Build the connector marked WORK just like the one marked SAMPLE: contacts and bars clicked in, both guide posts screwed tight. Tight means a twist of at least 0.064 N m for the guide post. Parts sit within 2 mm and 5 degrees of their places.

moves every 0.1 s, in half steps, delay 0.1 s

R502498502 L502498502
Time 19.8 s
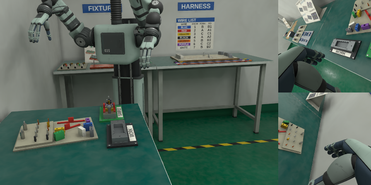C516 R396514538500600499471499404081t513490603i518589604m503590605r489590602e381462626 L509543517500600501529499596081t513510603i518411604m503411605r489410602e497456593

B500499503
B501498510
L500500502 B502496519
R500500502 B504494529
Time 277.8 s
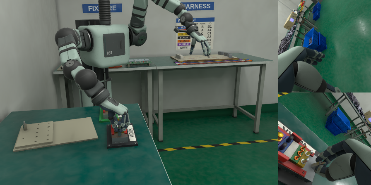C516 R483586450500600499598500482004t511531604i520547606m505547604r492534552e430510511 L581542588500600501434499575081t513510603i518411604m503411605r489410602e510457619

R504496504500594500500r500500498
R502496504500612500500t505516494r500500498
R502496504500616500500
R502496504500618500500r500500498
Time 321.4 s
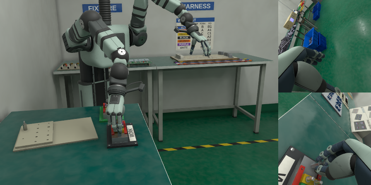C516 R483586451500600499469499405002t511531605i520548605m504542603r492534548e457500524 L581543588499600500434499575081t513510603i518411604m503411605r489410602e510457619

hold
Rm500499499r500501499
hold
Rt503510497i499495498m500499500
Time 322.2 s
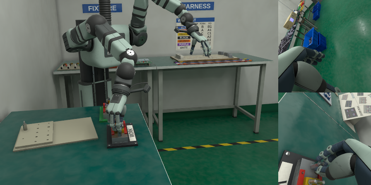C516 R483585451499600499468499405005t510529605i521549606m504544604r492535548e458501524 L581543588499600501434499575081t513510603i518411604m503411605r489410602e510457619

R504478504502380496500t501500499i500502500
R502488506502378498500t501496500i500504500m500506501r500500501
R502494504500378500500t501496500m500507501r500499504
R502500502500378500500t501497500i499502500m501506501r500499505
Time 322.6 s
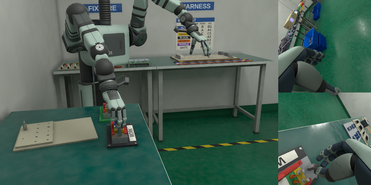C516 R483581451500600499550500413010t511527604i521552606m504547604r492535549e440490520 L581542588499600500434499575081t513510603i518411604m503411605r489410602e510457619

R502508502500378500500t501499500r500499505
R498512502500390500500m501502500
R496510504500422500500t501500500r500500502
R496508504500450500500e489576483
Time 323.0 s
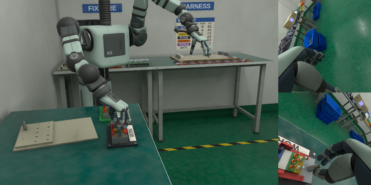C516 R483583450500600499597500476014t512526604i520553606m505552605r492533554e432503513 L581543588499600501434499575081t513510603i518411604m503411605r489410602e510457619

R500506504500462500500e493566490
R500506504500464500500
R500506504500464500500
R500508502498464500500e540594508
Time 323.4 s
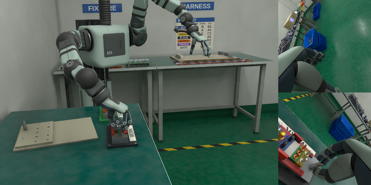C516 R483585450500600499600500505015t512526604i520553606m505553605r492533555e430517511 L581542588499600500434499575081t513510603i518411604m503411605r489410602e510457619

R498506504500476500500
R498500508502490498500i500499500
Rt500504500i500495500m500497500
Rt500505500i500494500m500495500e496490500
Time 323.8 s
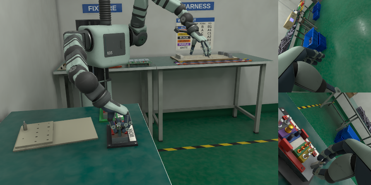C516 R483586450501600499598500519014t512526604i520552606m505553605r492533555e436531512 L581543588499600501434499575081t513510603i518411604m503411605r489410602e510457619

R500496508498502500500i500494499e490486493
Rt500499500m500495500e492492496
R502498504500514502500t500499500i500499499m500497500
R500498504500532502500t501508498i499496499m500498499
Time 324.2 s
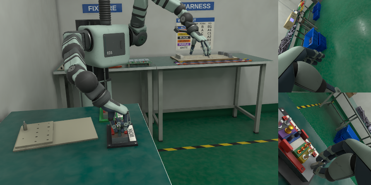C516 R483586450500600499599500515009t512526605i520548605m506547605r492533555e434527511 L581543588499600501434499575081t513510603i518411604m503411605r489410602e510457619

R498496506500544500500t502516495i499494498m499497498r500500498
R498496508500548498500t502520493i498492497m499495496
R500496506500548498500t503517494m499494496r500500497e507434510
R504496506500564500500i498491497m500494497
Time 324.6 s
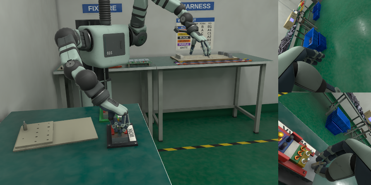C516 R483586450500600499599500486004t511530604i520548605m505547604r492533553e430513511 L581542588500600501434499575081t513510603i518411604m503411605r489410602e510457619

R504496504500592500500r500500498
R504496504500612500500t505515495m500495498r500500498
R502496504500618500500
R502496504500618500500r500500498
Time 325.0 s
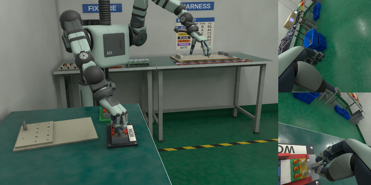C516 R483586450500600500568500427004t510531604i521547606m505546604r492534551e435497516 L581542588499600501434499575081t513510603i518411604m503411605r489410602e511457619

R502496504500618502500
R502496502498620502500
R502496502498620502500r500501498
R502496502498592500500
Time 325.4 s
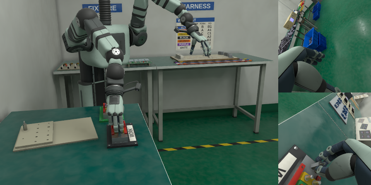C516 R483586451500600499489499401003t511530604i521547606m505546604r492534549e450495522 L581543588499600501434499575081t513510603i518411604m503411605r489410602e510457619

R502496504500546500500
Rt503507498i499496499m500498499r500500501
R500492502t500499500i500501500m500499500r500499501
R500486502500468500500m500501500
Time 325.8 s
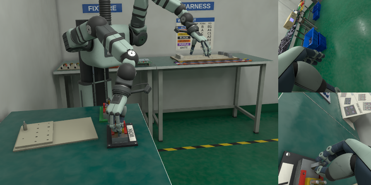C516 R483586451500600499460499408004t511530604i521547606m505546604r492534548e459503524 L581543588499600501434499575081t513510603i518411604m503411605r489410602e510457619

R500480502500422500500t500499500
R500478504502390498500i500501500m500501500
R500482504502382498500t500499500i500502500m500502500
R500490502500380498500t501497500i500506500m500505500r500500502
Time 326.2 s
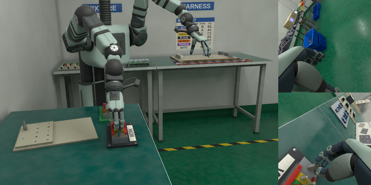C516 R483582451500600499527499404007t511528605i521549606m505547604r492534549e443490521 L581542589499600500434499575081t513510603i518411604m503411605r489410602e510457619

R500496502500380500500i499505500r500500504
R500504502500380500500i499503500m501504501r500500505
R500510502500380500500t501500500r500500504
R496512504500400500500r500500503
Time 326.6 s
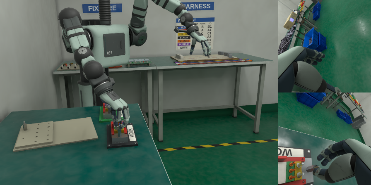C516 R484582450500600499586499448015t511525605i520553606m505552605r492533553e434494516 L581543588499600501434499575081t513510603i518411604m503411605r489410602e511457619

R494510504500432500500
R496508504500456500500e491572487
R500508506500464500500e496568492
R500506506500464500500e508576496
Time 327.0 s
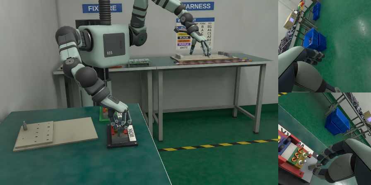C516 R483584450500600498600499494014t512526605i520553606m506553605r492533555e430512511 L581543588499600501434499575081t513510603i518411604m503411605r489410602e510457619

R500508502500464502500e526586505
R498506502500466502500e545590512
R498504506500480500500
Rt501502500i500498500m500498500
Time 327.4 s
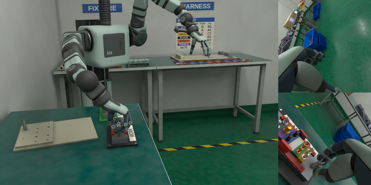C516 R483586450500600499598500519014t512526605i520553606m506553605r492533555e436530512 L581543588499600501434499575081t513510603i518411604m503411605r489410602e510457619

R500494508t501506500i500494500m500495500
Ri500494500m500495500
R498496506500502500500t500505500i500493500m500495500
R500498506500504500500t500500499i500498499m500494499
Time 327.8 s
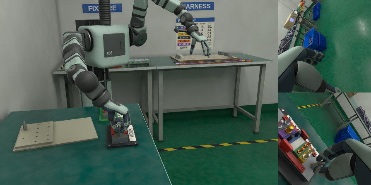C516 R483586450500600498598500519008t513529605i520550606m506549606r492533555e435529512 L581542588500600500434499575081t513510603i518411604m503411605r489410602e510457619

R502498504500518500500t501507498i499495498m500498499
R500498506500536500500t501514495i498493497m499496497r500501498
R498498506500546500500m499498498r500500497
R498496506500548498500e496428506
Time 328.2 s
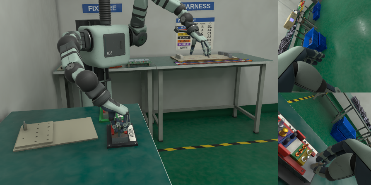C516 R483586450500600499600500501005t511530605i520548606m505546605r492534554e431521511 L581542588499600501434499575081t513510603i518411604m503411605r489410602e510457619

R502496506500550500500t504512496r500500498
R504496504500574500500r500500498e527420519
R504496504500600500500t505513496i498493497m500496498r500500498
R502496504500614500500t505515495i498492497m500496498r500500498
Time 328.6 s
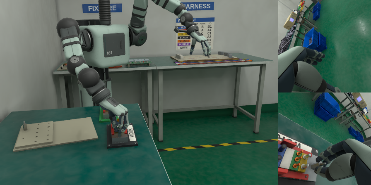C516 R483586450500600500584500446005t511530604i520548606m505547605r492534551e434499515 L581542588500600501434499575081t513510603i518411604m503411605r489410602e511457619

R502498504500618500500t505516494m500495498r500500498
R502498504498618502500t505516494i498490496r500500498
R502496504498618502500r500501498
R502496502498620502500
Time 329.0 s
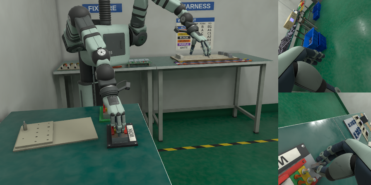C516 R483586450500600499526499403004t511531604i520548606m505547605r492534549e442493519 L581543588499600501434499575081t513510603i518411604m503411605r489410602e510457619

R502496502498616500500
R502496504498578500500
R502496504500532500500t506517494r500501499
hold
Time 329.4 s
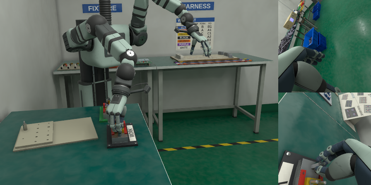C516 R483586451500600499461499408004t511530604i520548606m505546605r492535548e458502524 L581543588499600501434499575081t513510603i518411604m503411605r489410602e510457619

hold
R500494502500502500500t504514495i498492497m500496498
R500490502500496500500t501505498i499497499m500499499
R500484502500454500500t500499500i500500499m500501500
